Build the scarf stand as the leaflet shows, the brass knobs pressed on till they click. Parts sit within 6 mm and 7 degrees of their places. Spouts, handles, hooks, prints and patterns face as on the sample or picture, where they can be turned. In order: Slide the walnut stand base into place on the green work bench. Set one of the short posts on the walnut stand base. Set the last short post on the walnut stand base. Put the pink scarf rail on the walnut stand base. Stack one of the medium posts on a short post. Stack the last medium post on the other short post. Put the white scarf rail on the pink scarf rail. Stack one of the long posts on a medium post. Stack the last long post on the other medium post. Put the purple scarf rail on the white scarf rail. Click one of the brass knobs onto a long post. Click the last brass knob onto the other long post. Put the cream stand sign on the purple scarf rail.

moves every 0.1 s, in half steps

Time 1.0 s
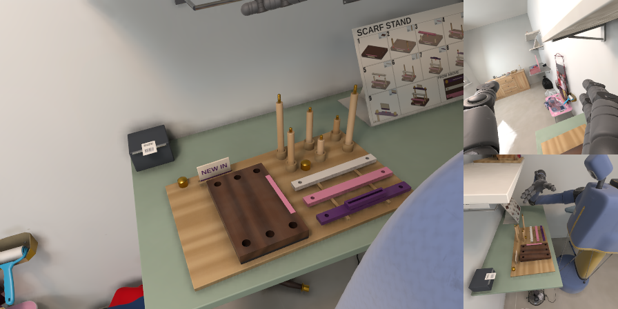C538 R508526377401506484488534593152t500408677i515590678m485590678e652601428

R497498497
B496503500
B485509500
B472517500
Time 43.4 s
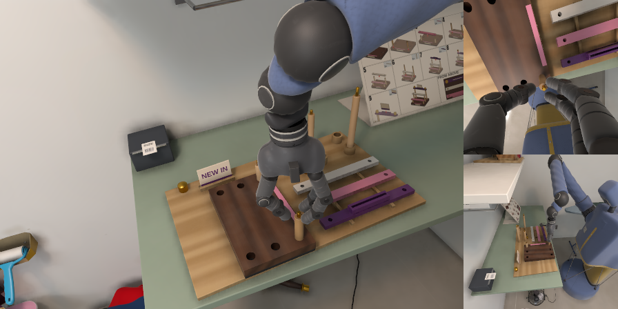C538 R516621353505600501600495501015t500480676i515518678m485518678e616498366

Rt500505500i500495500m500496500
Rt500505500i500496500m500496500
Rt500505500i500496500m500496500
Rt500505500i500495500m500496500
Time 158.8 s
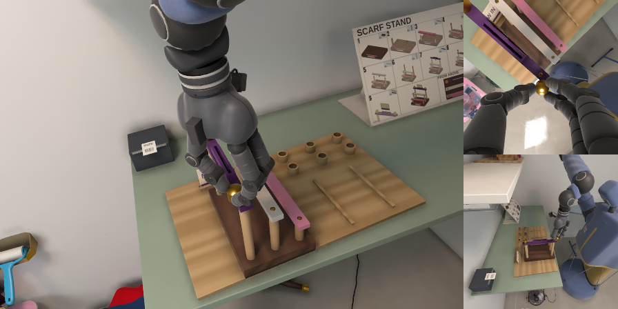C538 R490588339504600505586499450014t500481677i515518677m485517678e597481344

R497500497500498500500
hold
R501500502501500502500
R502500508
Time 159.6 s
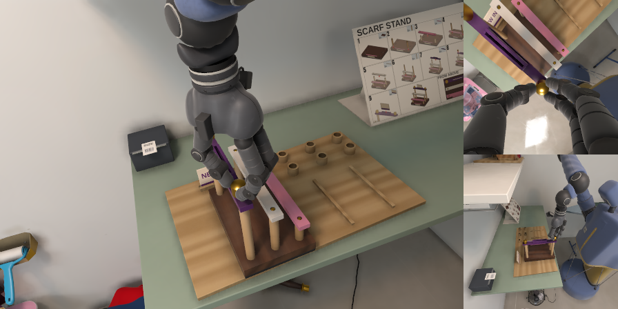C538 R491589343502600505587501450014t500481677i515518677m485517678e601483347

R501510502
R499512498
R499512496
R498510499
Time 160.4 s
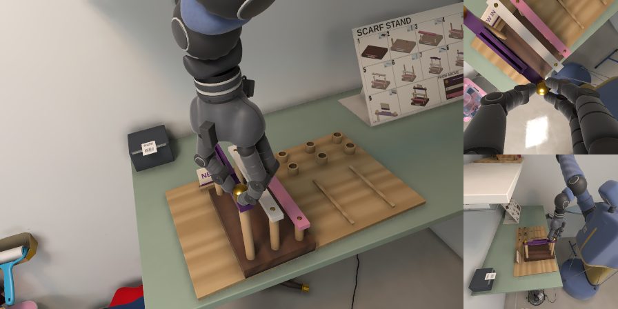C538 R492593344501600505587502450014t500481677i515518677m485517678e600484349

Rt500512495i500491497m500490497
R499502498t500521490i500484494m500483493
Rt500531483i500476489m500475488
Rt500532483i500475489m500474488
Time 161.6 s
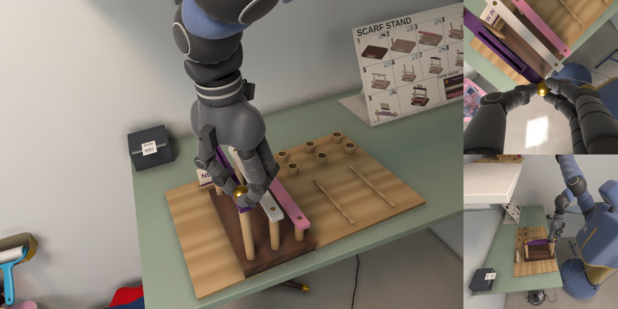C538 R492594344501600505587502450011t500483675i515517676m485516677e600485350

hold
R500532500
R500522500
R502512499
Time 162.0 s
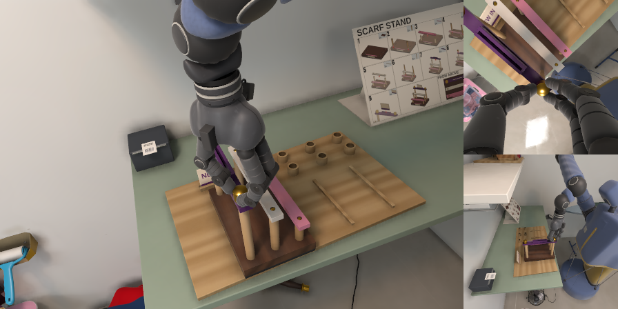C538 R491594344501600505587501450011t500483675i515517676m485516676e600485350

R501506498
R499504496
R499504496
hold
hold
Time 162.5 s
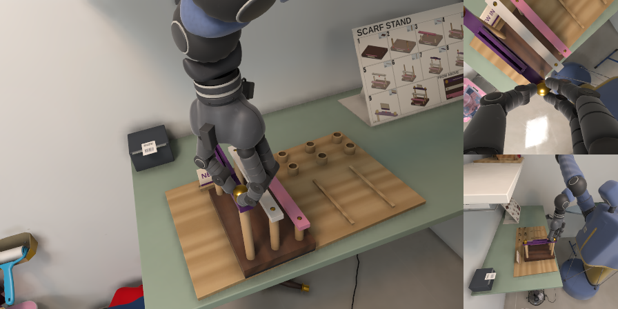C538 R492593344501600505587501450012t500483675i515517677m485516677e600485350

R499500498t500529485i500477491m500476490
R499498498t500524489i500481493m500480492
R498496499t500520491i500484494m500483493e503496497
R498494499t500516494i500487496m500487496
R499494496t500511496i500491497m500491497
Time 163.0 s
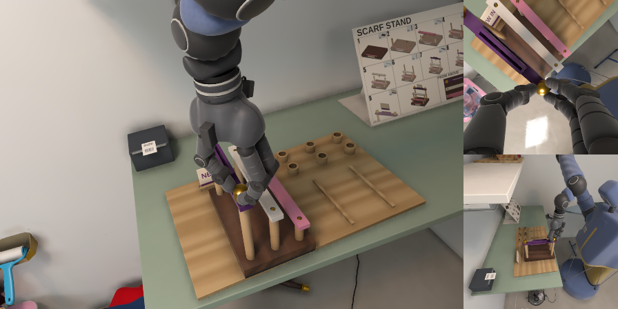C538 R492593344501600505587501450013t500482676i515518677m485517677e600484349

Rt500510497i500492498
Ri500493498m500492498
hold
Ri500493498m500493498
Rt500509496
hold
R497500497
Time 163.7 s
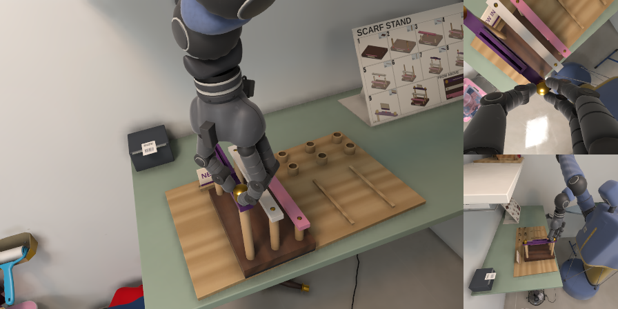C538 R492593344501600505587501450014t500481676i515518678m485517678e601484349

hold
hold
hold
R499496498
hold
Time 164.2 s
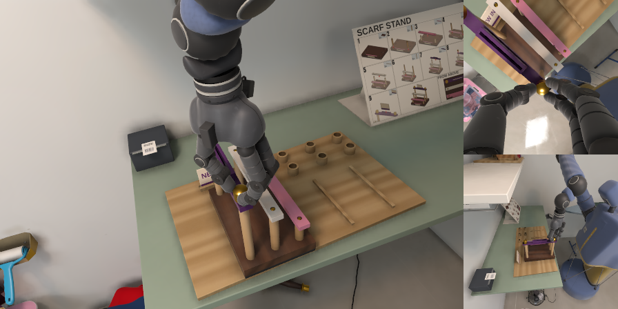C538 R492593344501600505587501450014t500481676i515518678m485517678e600484349

R497496497
hold
hold
R499498498
hold
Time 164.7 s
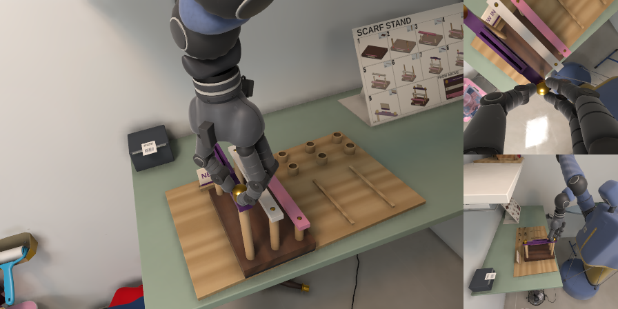C538 R491592344501600505587501450014t500481676i515518678m485517678e600484349

hold
R497502497
R497504497
R499504498
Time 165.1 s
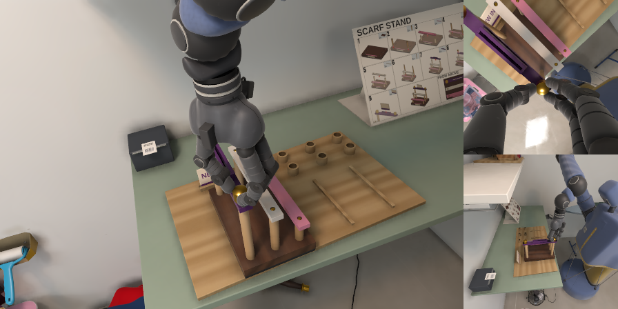C538 R491593344501600505587501450014t500481676i515518678m485517678e600484349

R499506498
Rt500511496i500492497m500492497
Rt500512496m500491497
Rt500513495i500491497m500490497
hold
Rt500510497i500494498m500493498
Rt500503499i500498499m500498499
R499502498t500499500i500501500m500501500
Rt500498500i500502500m500502500
Rt500497500i500503500m500503500
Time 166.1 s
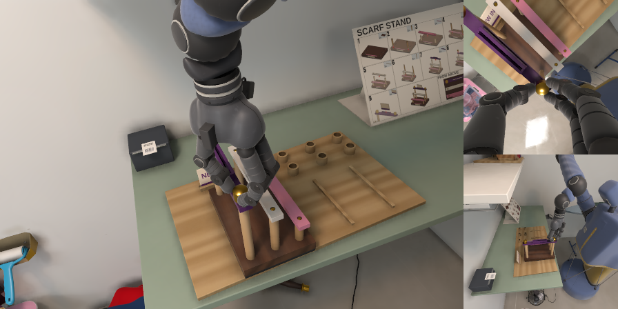C538 R492593344501600505587502450017t500479676i515519677m485518678e600485350

Rt500496500i500504500m500505500
Rt500494500i500506500m500508500
Rt500496500
Rm500503500
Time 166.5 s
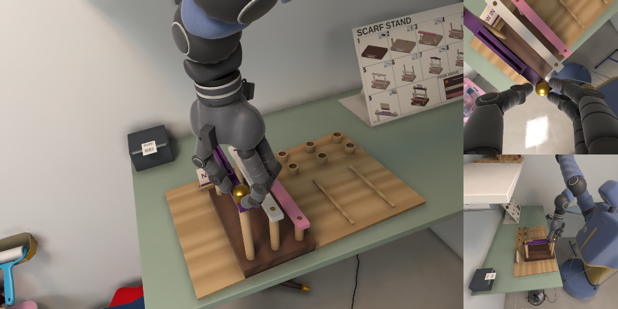C538 R492594344501600505587502450029t500473676i515525677m485525678e600485350

hold
Ri500500501
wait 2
R497490497
R497478497
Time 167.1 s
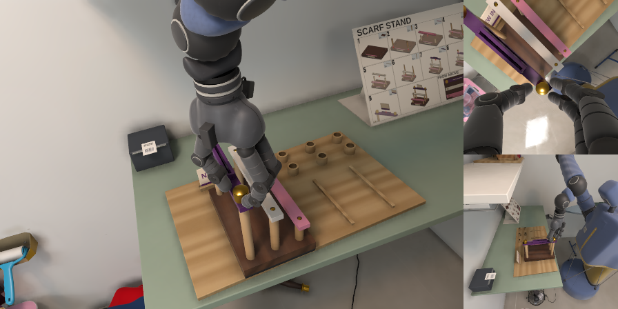C538 R491592344501600505587502450030t500473676i515526678m485526678e600484349

R499466498
R498460499
R494466500499502498500
R487478504499504498500
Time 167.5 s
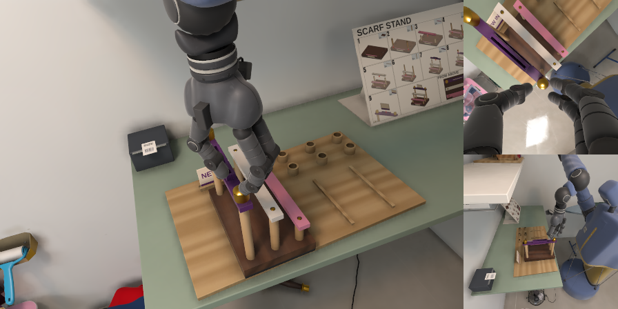C538 R491585344502600505586501450030t500473676i515526678m485526678e601482346

R471492515498508499500
R456502528495512497500
R439510541495516497500e432514504
R425516550495520497500
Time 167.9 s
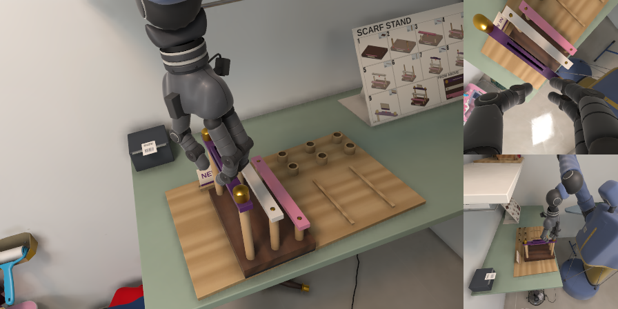C538 R480586352504600501581497441030t500473676i515526678m485526678e591483346

R421524557494522495500
R424532565494522495500
R430538573495520497500
R440544577495520497500
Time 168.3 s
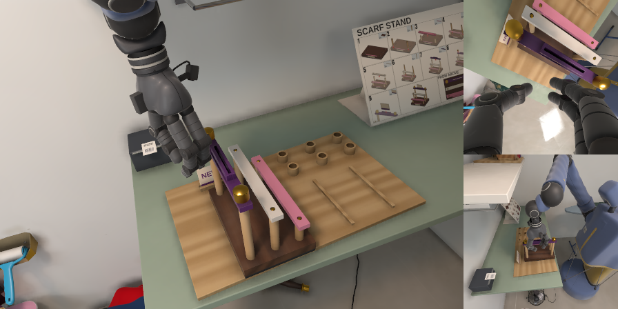C538 R464594367507600494570491429030t500473676i515526678m485526678e571491349

R449548578497520497500
R454550581497520497500
R458550584497520497500
R463552584495522497500
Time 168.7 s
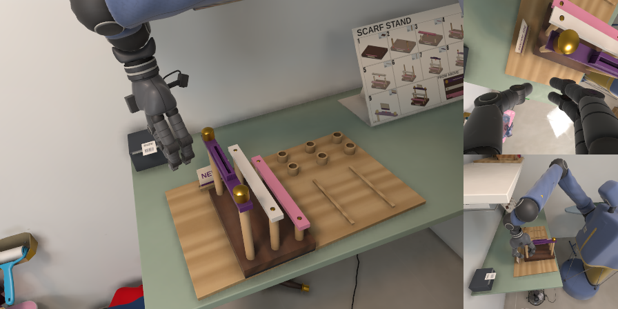C538 R455605386509599488557485420030t500473676i515526678m485525678e554503354

R472548580495522497500e438554515
R485544574497522497500e447540504
R498538563497522497500e463538509
R513534557497520497500
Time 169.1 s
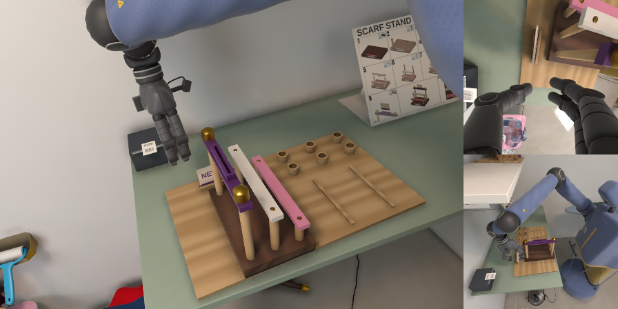C538 R452615401509598482543479412030t500473676i515526678m485525678e542513356

R530530550498516499500
R543528539498512499500
R553524530
R552520520500502500500
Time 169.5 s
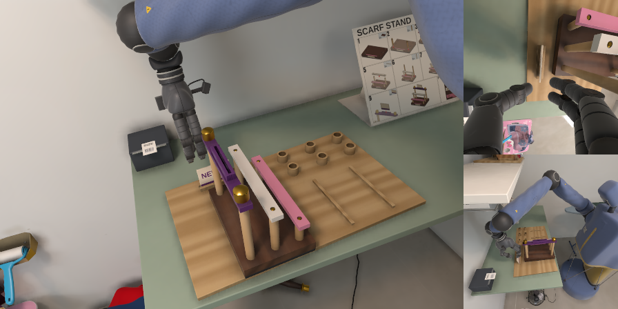C538 R461621410509597479536477410030t500473676i515526678m485525678e547517363

R541512511
R527506506
R511502501
hold
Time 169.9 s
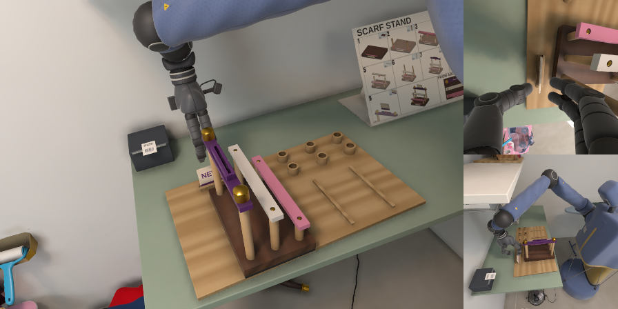C538 R466623411509597479536477409030t500473676i515526678m485525678e554517367

hold
R501504498t500504501i500495500m500496501
R503512497
R505524494t500505500i500494500m500496500
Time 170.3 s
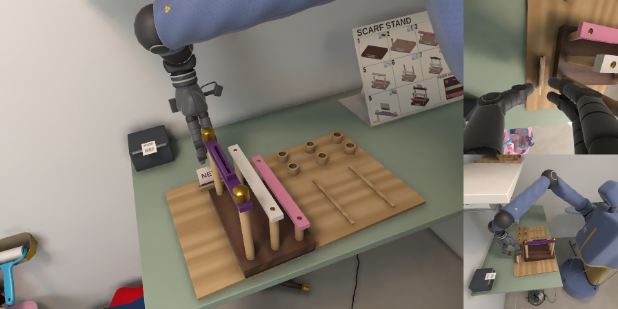C538 R467625411509597479536477409023t500476677i515522678m485522678e554517367

R506534492i500498499
R503538491t500507497i500495498m500495498
R502534491t500503499i500498499m500498499
R502526493t500506498i500495499m500495499
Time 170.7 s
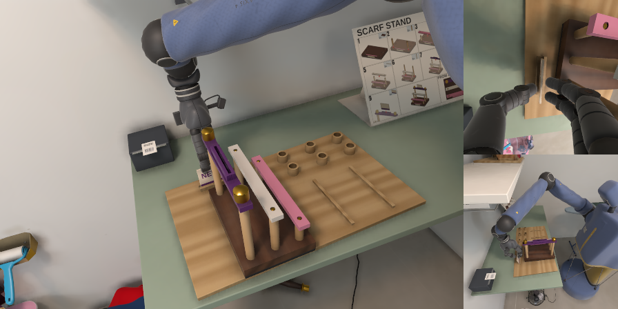C538 R467633410509597479536477409014t500482675i515518677m485519677e557521371

R503516495t500509497i500492498m500493498
R501506496t500510496i500492497m500492497
Rt500494503i500504502m500503502
Rt500490504i500507503
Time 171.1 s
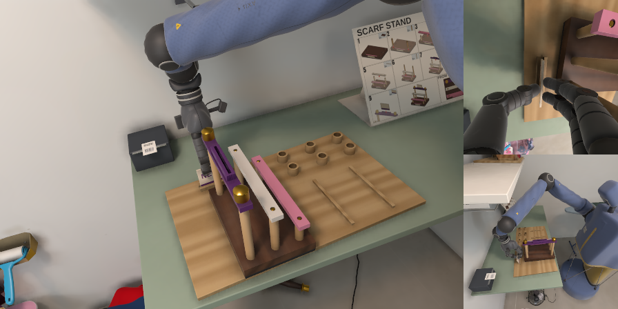C538 R468635409509597479536477409008t500485675i515515677m485515677e558523373

Rt500490504i500508503m500506503
Rt500496501i500503501
Rt500505500i500495500m500495500
hold
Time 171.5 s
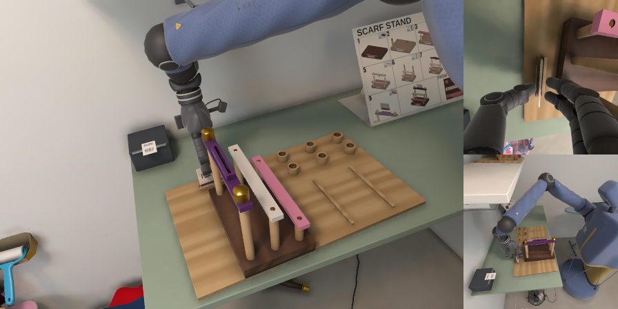C538 R468635409509597479536477409013t500481677i515517678m485517679e558523373

Rt500506500i500494500m500494500
Rt500506500i500494500m500494500
Rt500505500i500494500m500494500
Rt500506500i500494500m500494500
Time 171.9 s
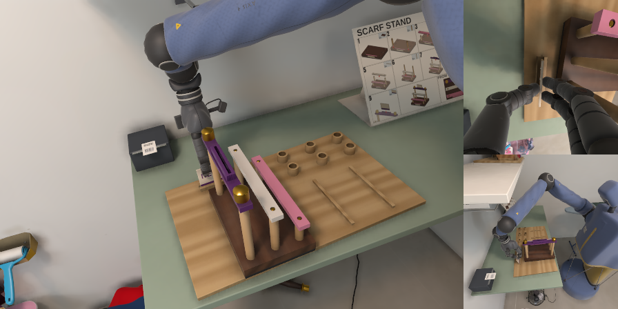C538 R468635409509597479536477409001t500487677i515511679m485511679e558523373

Rt500503498i500498498m500497498
Rt500507496i500495497m500495497
Rt500511494i500492496m500492496
Rt500511495m500491496
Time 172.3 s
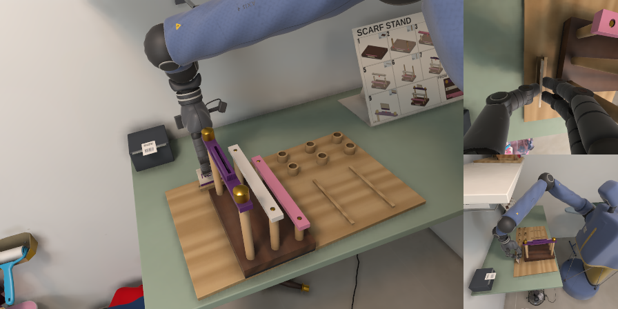C538 R468635409509597479536477409000t500488676i515510678m485510678e558523373

R499496498
R499488498
R499478498i500492497
R499472498
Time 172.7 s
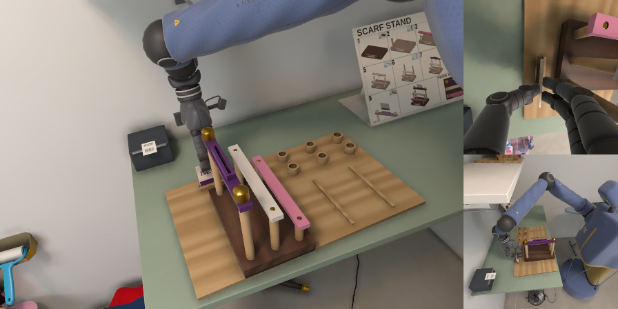C538 R468632409509597479536477409000t500488676i515510678m485510678e557521372

R494470495
R481474493
R467480489500498500500
R452480481500494500500
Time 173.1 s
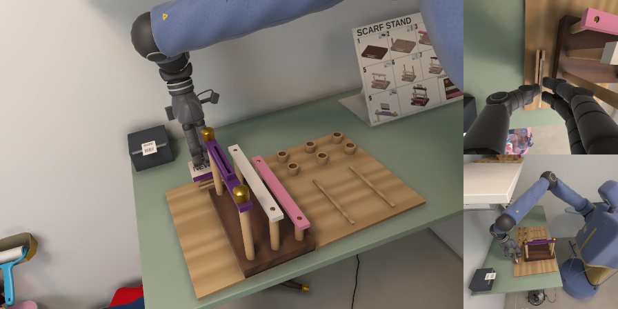C538 R463627408509597479537477410000t500488676i515510678m485510678e553519368

R445476471501488502500
R450472461501480504500
R461466453502472506500
R474462449502466506500
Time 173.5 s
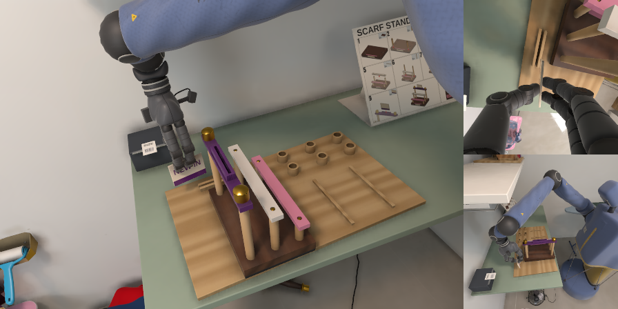C538 R453621399510598482553479418000t500488676i515510678m485510678e545516360

R485458450502466506500
R494458452502466506500
R501458454502464506500
R507456454502464506500
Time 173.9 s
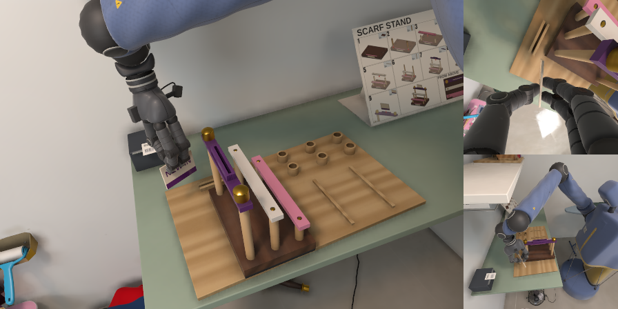C538 R451612389510599486574483435000t500488676i515510678m485510678e546507352

R511454455502466506500
R516454457502466506500
R522454462502464506500
R524454461502464506500
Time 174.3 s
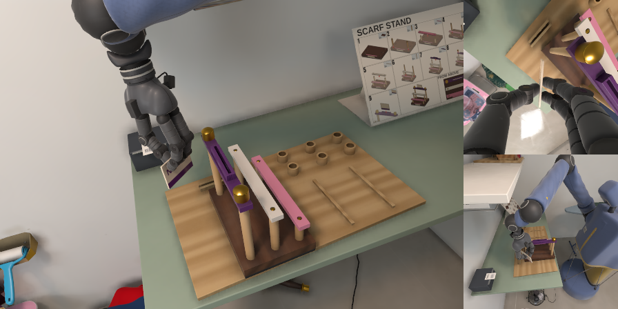C538 R455603380509599491589488457000t500488676i515510678m485510678e553496345

R526452463502466506500
R529452464501466504500
R530452468501466504500
R532452467502464506500
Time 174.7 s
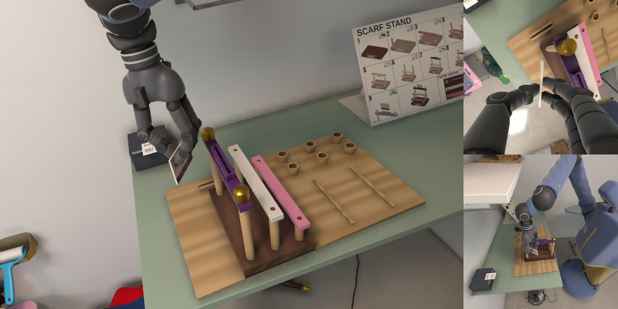C538 R461593373507600495598492482000t500488676i515510678m485510678e562486337

R532452469502464506500
R538452474501466504500
R545452476501466504500
R554452479501466504500
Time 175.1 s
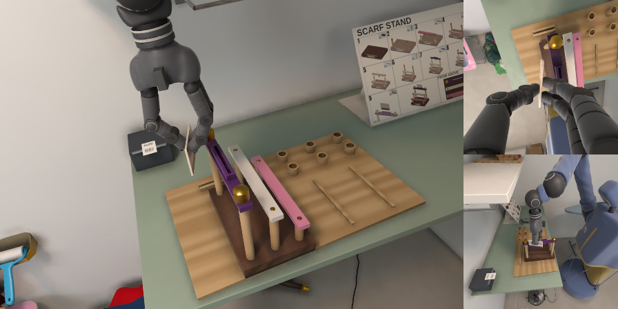C538 R471582368504600499599496509000t500488676i515510678m485510678e575477329

R564454483502466506500
R565464487502468506500e575470471
R560476490501472504500e564476476
R546488492501478502500e549488489
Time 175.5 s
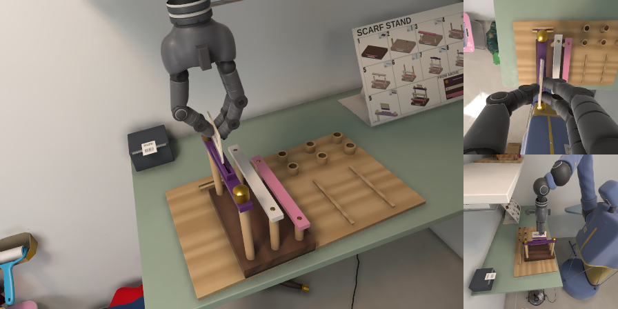C538 R484576365501600501595499532000t500488676i515510678m485510678e591470323

R530498497500486500500e535500510
R514506498500494500500e518508524
R501510498e506510525
R499506496e498508515
